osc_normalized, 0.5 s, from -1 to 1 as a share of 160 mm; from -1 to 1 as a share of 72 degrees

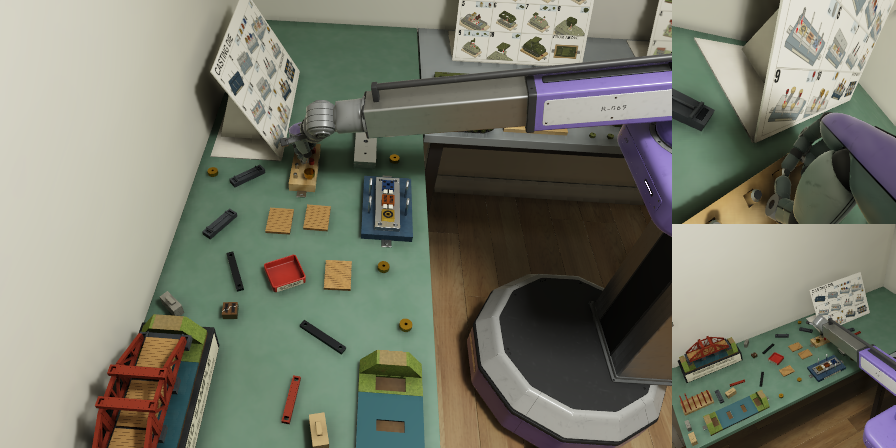R 883 -148 25, 0 0 -100, 45 -89 0, 0, tips 18 36 104, 19 57 104, 6 34 83, -8 30 75, -17 31 67. Base. Camera 746 916 975, 2 -66 -75, -100 -6 2

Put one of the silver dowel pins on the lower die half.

[-0.140, 0.051, 0.155, -0.001, 0.001, 0.131, 1.00, 0.000, 0.000, 0.000, 0.000, 0.000, 0.000, 0.001, -0.003, -0.023, 0.002, -0.005, -0.024, -0.002, 0.000, -0.011, 0.000, 0.000, 0.000]
